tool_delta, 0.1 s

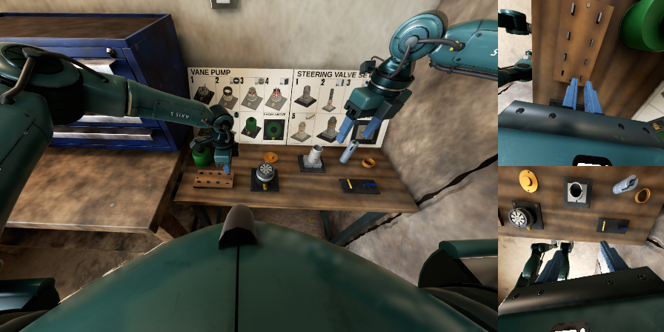R 276 286 337, -1 100 -1, 97 1 26, 70. L -78 474 377, 0 100 0, 1 0 100, 14. Base. Head -3 51. Camera 530, 0 78 63, 100 0 0

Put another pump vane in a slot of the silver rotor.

R500500500 L504501508500500504500
